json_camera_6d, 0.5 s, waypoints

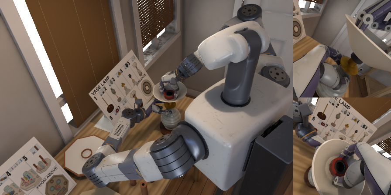R 109 -20 1213, 9 73 67, -77 -38 52, 48, tips 15 15 124, 24 78 125, 6 77 125, -10 42 56, -22 42 51. L 113 52 1278, 97 19 13, -3 68 -73, 36, tips 14 -20 124, 24 -69 126, 6 -73 126, -10 -43 56, -22 -42 51. Base. Camera 1066, -9 -73 -67
{"right": {"position": [0.109, -0.020, 1.213], "rotation": [-0.634, 0.566, -0.528, -0.768, -0.379, 0.516], "gripper": 0.048, "thumb": [0.015, 0.015, 0.124], "index": [0.024, 0.078, 0.125], "middle": [0.006, 0.077, 0.125], "ring": [-0.010, 0.042, 0.056], "little": [-0.022, 0.042, 0.051]}, "left": {"position": [0.113, 0.052, 1.278], "rotation": [0.226, -0.709, -0.667, -0.031, 0.680, -0.733], "gripper": 0.036, "thumb": [0.014, -0.020, 0.124], "index": [0.024, -0.069, 0.126], "middle": [0.006, -0.073, 0.126], "ring": [-0.010, -0.043, 0.056], "little": [-0.022, -0.042, 0.051]}, "base": [0.000, 0.000, 0.000]}

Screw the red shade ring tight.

{"right": {"position": [0.109, -0.020, 1.214], "rotation": [-0.968, -0.092, 0.234, 0.234, -0.675, 0.700], "gripper": 0.033, "thumb": [0.018, 0.041, 0.119], "index": [0.023, 0.065, 0.123], "middle": [0.006, 0.065, 0.122], "ring": [-0.010, 0.042, 0.056], "little": [-0.022, 0.041, 0.052]}, "left": {"position": [0.113, 0.052, 1.279], "rotation": [0.225, -0.712, -0.665, -0.031, 0.677, -0.736], "gripper": 0.021, "thumb": [0.017, -0.046, 0.117], "index": [0.022, -0.057, 0.122], "middle": [0.005, -0.060, 0.122], "ring": [-0.010, -0.043, 0.056], "little": [-0.021, -0.041, 0.051]}, "base": [0.000, 0.000, 0.000]}
